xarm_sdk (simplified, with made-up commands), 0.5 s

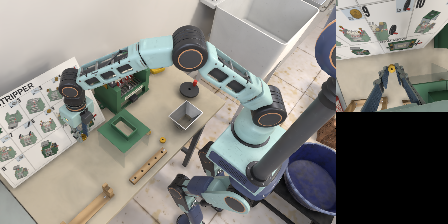R 490 413 859, 0 1 -100, 12 -99 -1, 23. Base. Camera -7 683 1749, 31 -52 -80, -75 -64 13
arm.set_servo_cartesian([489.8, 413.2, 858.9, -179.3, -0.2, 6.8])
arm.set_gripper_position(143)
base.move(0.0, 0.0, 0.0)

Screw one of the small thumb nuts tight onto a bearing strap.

arm.set_servo_cartesian([511.0, 349.3, 927.3, -179.5, -0.1, 26.7])
arm.set_gripper_position(5)
base.move(0.1, 0.0, 0.0)
